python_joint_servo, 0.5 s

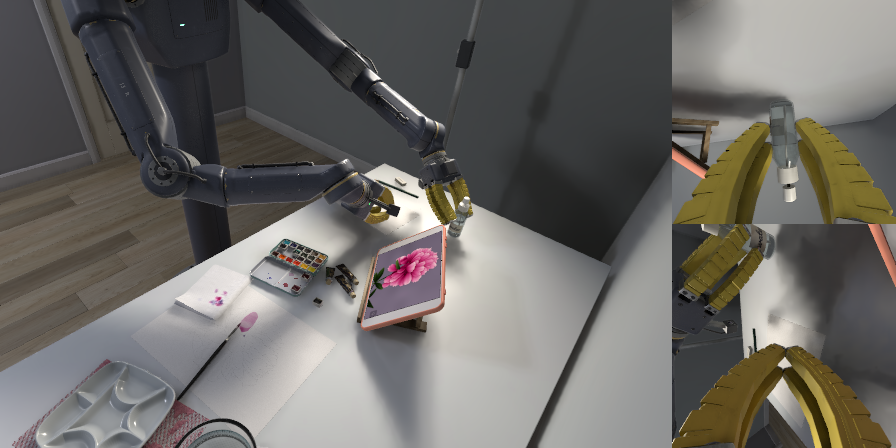R joints 38 18 -42 74 90 -67 60, 684 -21 58, 25 72 -64, -21 -61 -77, 0. L joints 55 10 -60 46 68 -35 -2, 861 43 59, 63 -44 -64, 57 82 0, 30. Camera 925 -829 637, -34 72 -61, 88 47 6
right.servo_j([0.659, 0.319, -0.726, 1.294, 1.574, -1.173, 1.042])
right.gripper.move(0.000)
left.servo_j([0.951, 0.181, -1.048, 0.797, 1.185, -0.610, -0.035])
left.gripper.move(0.030)

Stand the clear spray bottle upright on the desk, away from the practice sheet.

right.servo_j([0.657, 0.320, -0.728, 1.301, 1.568, -1.172, 1.048])
left.servo_j([0.947, 0.171, -1.048, 0.772, 1.192, -0.594, -0.062])
left.gripper.move(0.052)
